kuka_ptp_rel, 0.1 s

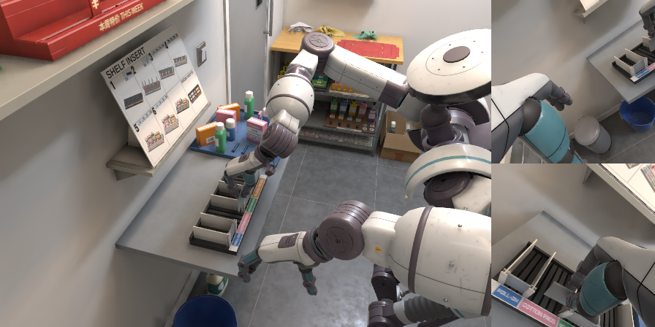R joints 136 16 -104 112 63 -82 97, 662 137 141, 0 -5 -100, 100 4 -1, 0, tips 21 49 153, 28 66 155, 5 68 154. L joints 78 129 -45 135 101 -43 21, 439 506 262, 0 0 -100, -100 0 0, 119, tips 22 14 152, 30 -130 154, 6 -130 154. Torso joints 391. Base. Camera 342 1014 972, 26 -75 -61, -95 -33 0

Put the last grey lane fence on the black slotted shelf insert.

R: PTP_REL {A1 -0.29, A2 -0.47, A3 0.00, A4 -0.50, A5 -0.18, A6 -0.01, A7 0.03}
